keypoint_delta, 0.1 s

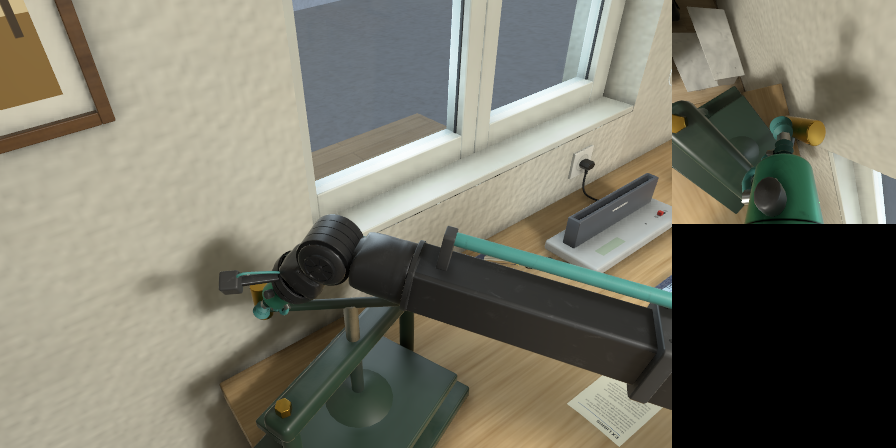R -158 512 508, -63 74 25, -41 -58 71, 40. Camera 856, -5 58 81, 100 8 0

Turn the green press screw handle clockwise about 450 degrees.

R492501549503502507506502509
